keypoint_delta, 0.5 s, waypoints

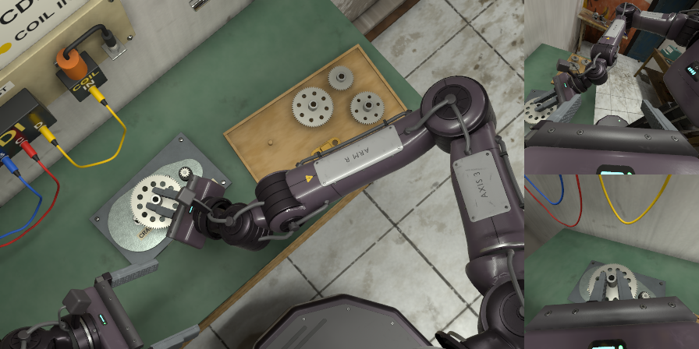R -180 1252 184, -76 58 29, 36 0 93, 18. L -131 1056 12, 80 46 37, 54 -32 -78, 110. Camera 1366, 0 98 18, 100 0 0

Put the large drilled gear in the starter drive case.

R456510471505498517493498485 L500500499500500500499500501
